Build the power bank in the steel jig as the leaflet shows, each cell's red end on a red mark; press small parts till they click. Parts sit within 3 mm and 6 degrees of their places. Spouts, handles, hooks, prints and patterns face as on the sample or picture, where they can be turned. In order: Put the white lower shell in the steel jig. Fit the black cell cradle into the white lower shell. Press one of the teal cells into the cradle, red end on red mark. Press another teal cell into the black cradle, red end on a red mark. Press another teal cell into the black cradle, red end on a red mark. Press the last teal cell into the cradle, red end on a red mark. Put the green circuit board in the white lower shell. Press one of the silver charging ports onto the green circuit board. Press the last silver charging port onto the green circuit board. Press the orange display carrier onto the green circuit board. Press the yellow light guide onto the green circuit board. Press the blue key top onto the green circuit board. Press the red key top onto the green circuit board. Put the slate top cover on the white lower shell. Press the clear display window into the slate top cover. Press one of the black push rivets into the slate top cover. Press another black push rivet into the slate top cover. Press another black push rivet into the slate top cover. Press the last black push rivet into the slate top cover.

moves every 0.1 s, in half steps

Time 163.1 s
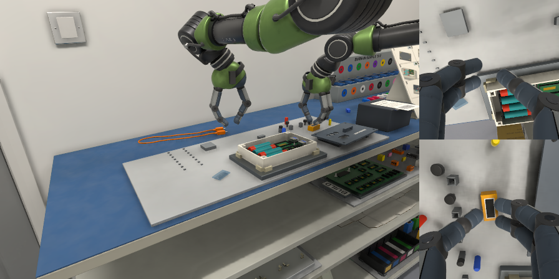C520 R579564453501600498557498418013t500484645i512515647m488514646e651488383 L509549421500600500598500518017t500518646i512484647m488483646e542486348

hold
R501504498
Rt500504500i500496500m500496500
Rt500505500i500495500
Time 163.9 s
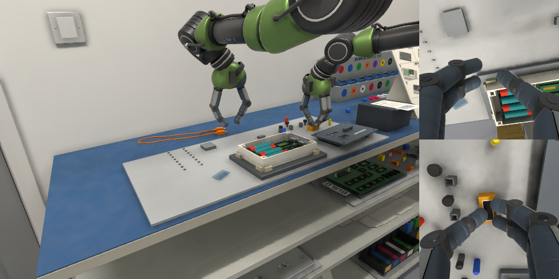C520 R579565453501600498557498418004t500490646i512510648m488511647e651488383 L509549420500600500598500518017t500518646i512484647m488483646e542486348

Rt500504498i500496498m500496498
Rt500507496i500493497m500493497
Rt500510495i500491496m500491496
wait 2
R503486500
R503472500
R501450498
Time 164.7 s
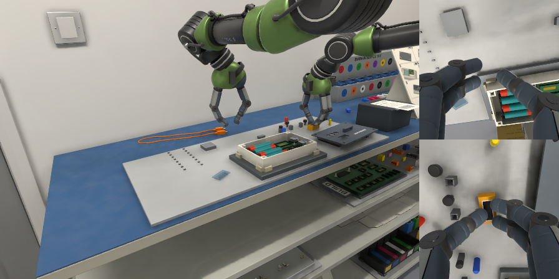C520 R580564453501600498557498418004t500489645i512510647m488510647e651488383 L509549421500600500598500518017t500518646i512484647m488483646e542486348

R498436496
R489430485500502500500
R475432470
R453450445500504500500
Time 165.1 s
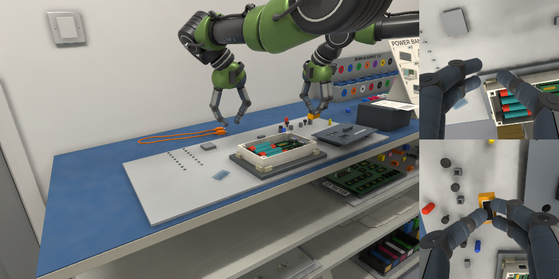C520 R578553451501600498556498417004t500489645i512510647m488510647e653488382 L509549421500600500598500518017t500518646i512484647m488483646e542486348

R433468421500506500500
R417486405500508500500
R410494398499508502500
R408498394499508502500
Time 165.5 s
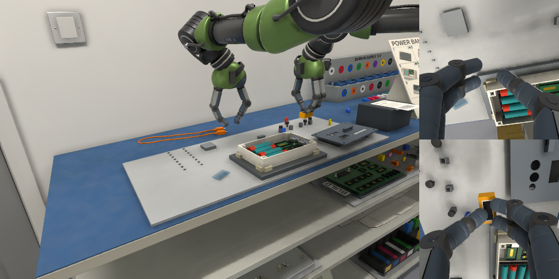C520 R568549440501600499554498416004t500489645i512510647m488510647e651488383 L509549421500600500598500518017t500518646i512484647m488483646e542486348

R408500391499508502500
R406500393499508502500
R411506396500508500500
R423516412500508500500
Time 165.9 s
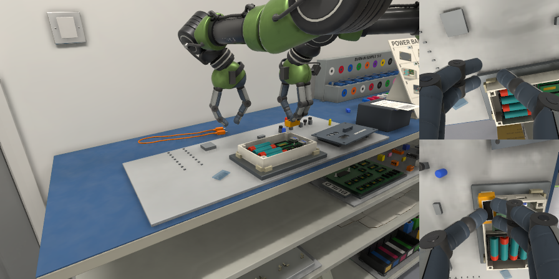C520 R550550421501600498550498413004t500489645i512510647m488510647e642487385 L509549421500600500598500518017t500518646i512484647m488483646e542486348

R440528429
R462534456499504502500
R483534476
R496524492
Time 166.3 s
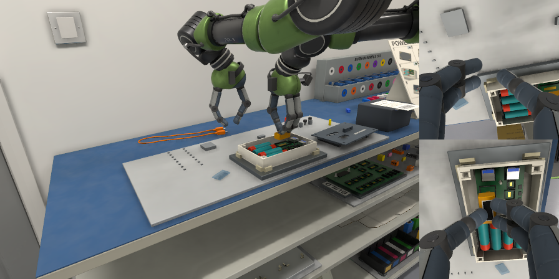C520 R542554412501600499547498412004t500489645i512510647m488510647e635486385 L508549420500600500598500518017t500518646i512484647m488483646e542486348

hold
R503502500
hold
hold
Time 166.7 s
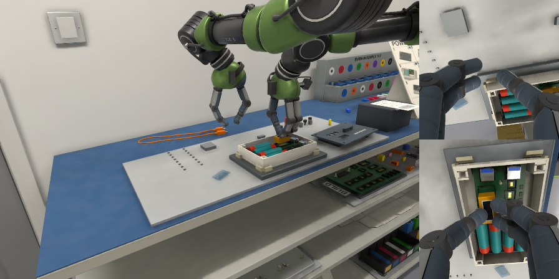C520 R542556411500600498547498412004t500489645i512510647m488510647e635486385 L509549421500600500598500518017t500518646i512484647m488483646e542486348

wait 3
R503498500
hold
hold
R504500501
R505502503498502499500
R505506503
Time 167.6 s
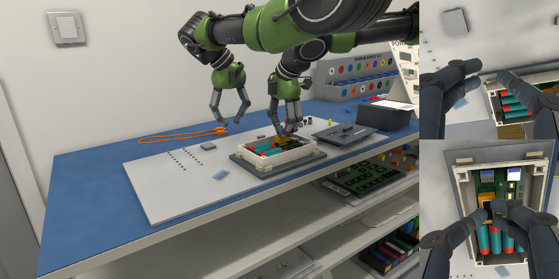C520 R542557412500600498547498412004t500489645i512510647m488510647e635486385 L509549420500600500598500518017t500518646i512484647m488483646e542486348

R505510503
R504512501500502500500
R503512500
hold
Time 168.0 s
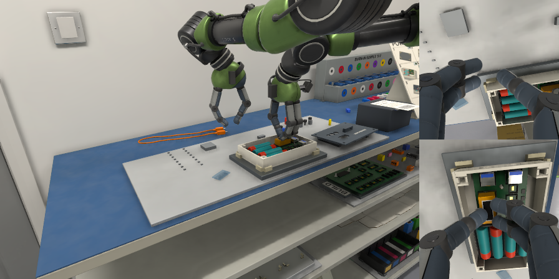C520 R543559412501600497546497411004t500489645i512510647m488510647e634486385 L509549421500600500598500518017t500518646i512484647m488483646e542486348

R501504498
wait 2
R503506500
R504512498
R506518499
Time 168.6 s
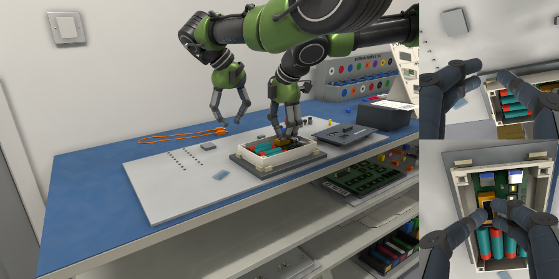C520 R543559412500600498546498411004t500490645i512510647m488510647e634486385 L509549420500600500598500518017t500518646i512484647m488483646e542486348

R506524499
R506528499
R506532499
R506532499
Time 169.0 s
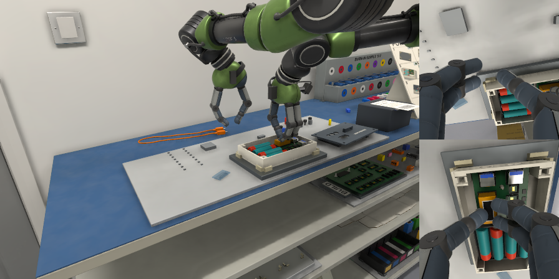C520 R543559412500600498546498411004t500490645i512511646m488511646e634486385 L509549420500600500598500518017t500518646i512484647m488483646e542486348

R506532499498500499500
hold
hold
hold
R506522499
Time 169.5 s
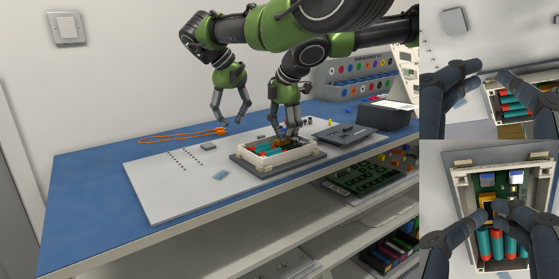C520 R543559412500600498546498411004t500490644i512511646m488511646e634486386 L509549420500600500598500518017t500518646i512484647m488483646e542486348

R506514499
R506506499
R504498498
Rt500506498i500493498m500493498
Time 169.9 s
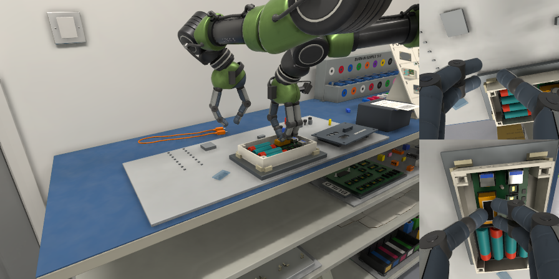C520 R543559412501600497546497411004t500490645i512511647m488511647e634486385 L508549421500600500598500518017t500518646i512484647m488483646e542486348

R503498500t500500499i500499499m500499499
Rt500496501i500502500m500502500
Rt500495501i500503500m500503500
R503498500t500496501
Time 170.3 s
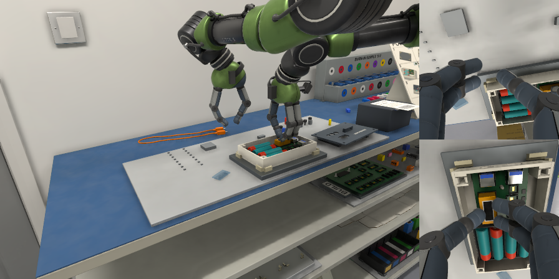C520 R543559412501600497546497411009t500486645i512512647m488513647e634486385 L508549420500600500598500518017t500518646i512484647m488483646e542486348

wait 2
R503498500
R503488500
R504476501t500499500i500501500m500501500
R513474509499506502500
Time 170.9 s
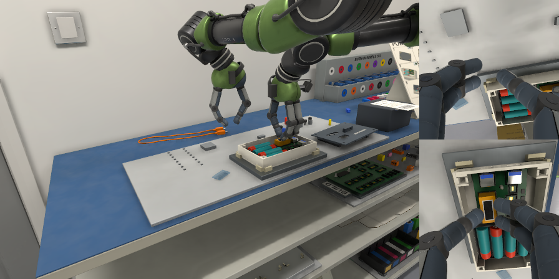C520 R543558412501600497546497411012t500485646i512514647m488514647e635486385 L508549421500600500598500518017t500518646i512484647m488483646e542486348

R528480522499512502500
R553490547498524503500
R573496566497534505500
R591498583495542507500
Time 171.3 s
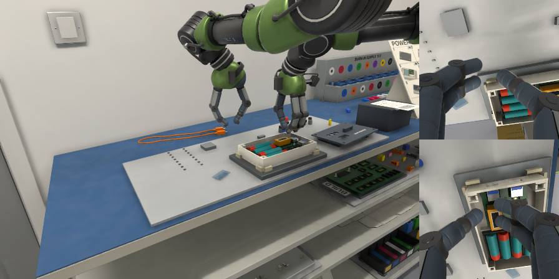C520 R549555418499600496536497407013t500484646i512514647m488514647e640487385 L508549420500600500598500518017t500518646i512484647m488483646e542486348

R599500589495546507500
R601500593495546507500
R601500593494546505500
R603500594494546505500
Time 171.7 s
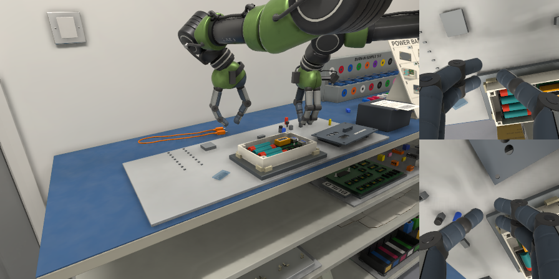C520 R565555433493600493511494401013t500484646i512514647m488514647e649488384 L509549421500600500598500518017t500518646i512484647m488483646e542486348

R603500594492548504500
R601500593492548504500
R601504593492546504500
R598514590492544504500
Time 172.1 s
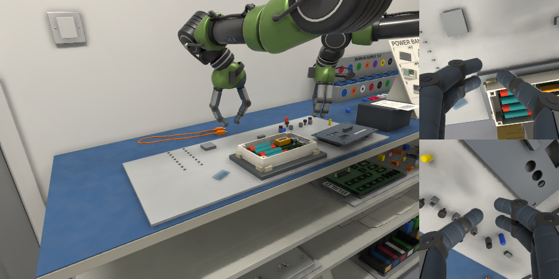C520 R581555449488599490485489402013t500484646i512514647m488514647e652488383 L509549421500600500598500518017t500518646i512484647m488483646e542486348

R592524584490542503500
R572528568493534503500
R553524547494524501500
R529514525
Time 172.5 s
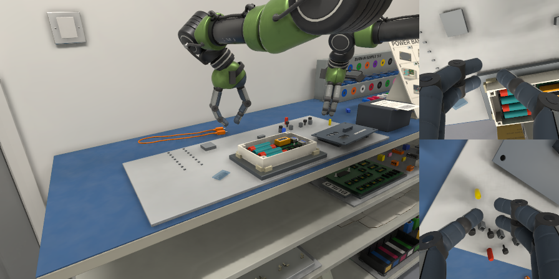C520 R594560461484598488465483408013t500484646i512514647m488514647e650488384 L509549421500600500598500518017t500518646i512484647m488483646e542486348

R515506510500506500500
hold
hold
R501498498
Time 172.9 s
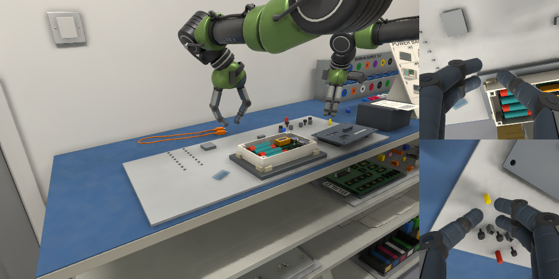C520 R596560462483598489463483409013t500484646i512514647m488514647e650488385 L509549421500600500598500518017t500518646i512484647m488483646e542486347

hold
hold
R498506499
R497514498501498498500
R497522498
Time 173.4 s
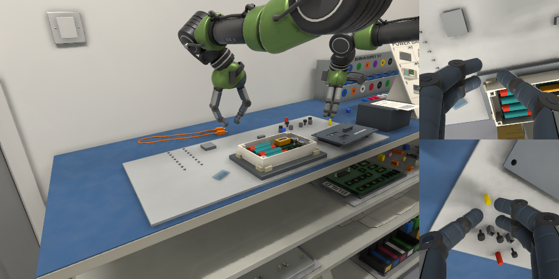C520 R596561462484598489463483409013t500484646i512514647m488514647e650488385 L509549421500600500598500518017t500518646i512484647m488483646e542486348

R498526499
R501526498500498500500
R501524498
hold
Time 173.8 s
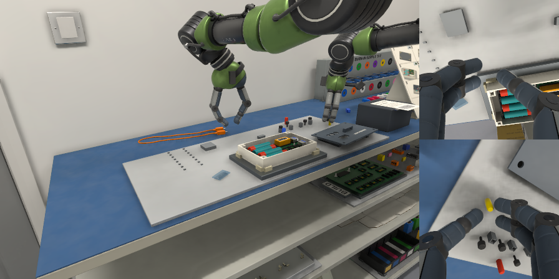C520 R595566462484598489464484408013t500484646i512514647m488514647e649488386 L509549421500600500598500518017t500518646i512484647m488483646e542486347

hold
R501502498
Rt500504500i500496500m500495500
Rt500505500i500495500
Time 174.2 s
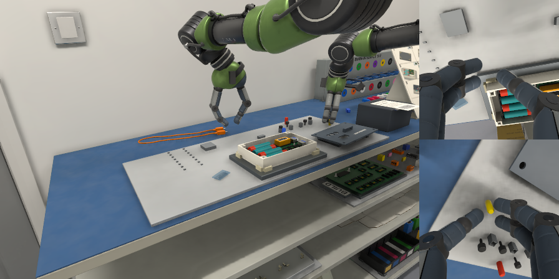C520 R595567462484598489464484408012t500485646i512514647m488514647e649488386 L509549421500600500598500518017t500518646i512484647m488483646e542486347

Rt500505500i500495500m500495500
Rt500505500i500495500m500494500
Rt500505500i500495500m500494500
Rt500501499i500499499m500499499
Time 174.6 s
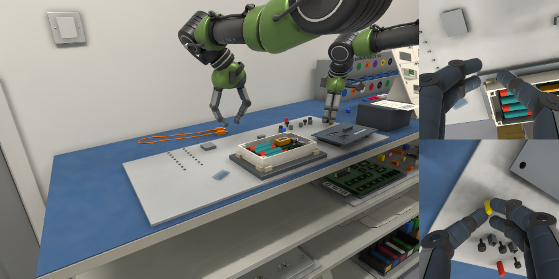C520 R595567462484598489464484408000t500491646i512509648m488506647e649488386 L509549421500600500598500518017t500518646i512484647m488483646e542486347

Rt500503498i500496498m500498498
Rt500506496i500493496m500497497
Rt500508497i500492497m500496498
hold
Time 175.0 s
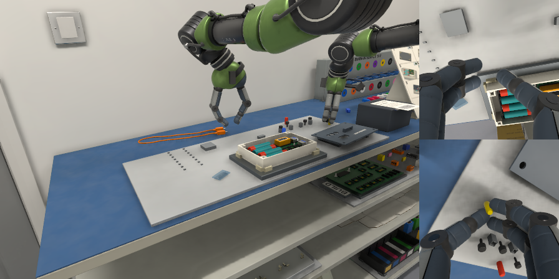C520 R595567462484598489464484408000t500492644i512509647m488504644e649488386 L509549421500600500598500518017t500518646i512484647m488483646e542486347

Rt500506498
Ri500491497
Ri500491496m500498499
hold
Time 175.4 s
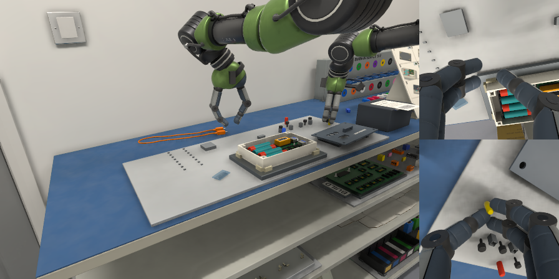C520 R595567462484598489464484408000t500493645i512509647m488503644e649488386 L509549421500600500598500518017t500518646i512484647m488483646e542486347

hold
R501484498
R501468498
R501446498
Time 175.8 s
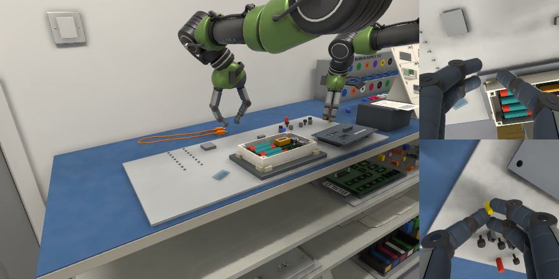C520 R595564462484598489464484408000t500493645i512509647m488503644e649488386 L509549421500600500598500518017t500518646i512484647m488483646e542486347

R499434494
R488428482
R471432465498498499500
R447452436498494499500
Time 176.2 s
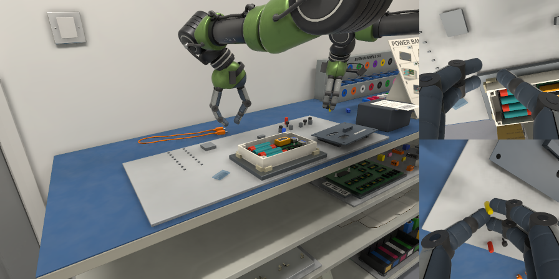C520 R594554460484598489464484408000t500493645i512509647m488503644e651488384 L509549421500600500598500518017t500518646i512484647m488483646e542486347

R429472414497492498500
R417490395497490498500
R410496388497490498500
R407500386497490498500
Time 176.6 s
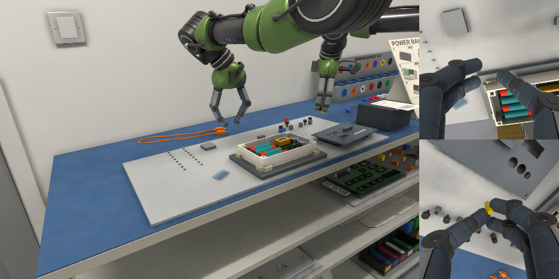C520 R579551443487598487469483406000t500493645i512509647m488503644e651488383 L509549421500600500598500518017t500518646i512484647m488483646e542486348

R407500386496490499500
R407500386496490499500
R407498386496490499500
R408500387496490499500
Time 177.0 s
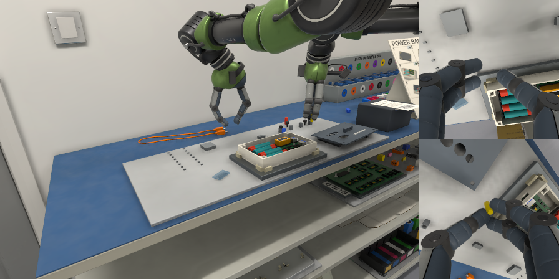C520 R564551425489598485474482405000t500493645i512509647m488503644e647487385 L509549421500600500598500518017t500518646i512484647m488483646e542486348

R410504391496492499500
R423518405496492499500t500505498i500490496m500498500
R439528423
R463536452497496500500
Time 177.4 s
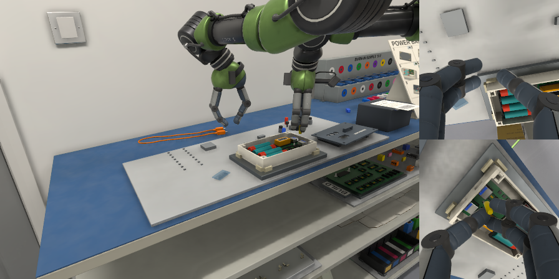C520 R551554409490598483478481404000t500492645i512509647m488503645e638487386 L508549420500600500598500518017t500518646i512484647m488483646e542486348

R483534476
R495524489
hold
hold
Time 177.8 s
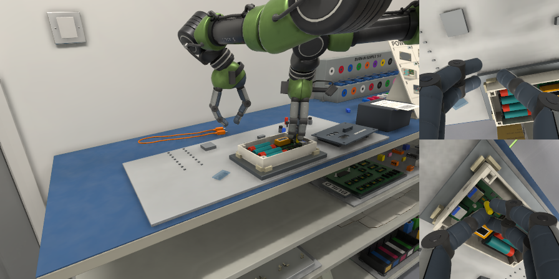C520 R550558407490598482478480404000t500492645i512509647m488503645e635486386 L509549421500600500598500518017t500518646i512484647m488483646e542486348

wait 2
R502500501
R503504502
R505508503
R503510502502500501500
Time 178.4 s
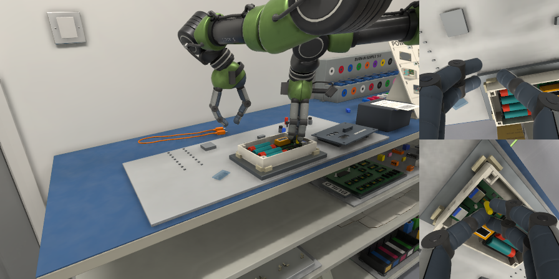C520 R550558408490598482479480404000t500492645i512509647m488503645e635486386 L509549420500600500598500518017t500518646i512484647m488483646e542486348

R502512501
R503512500
hold
R503504500
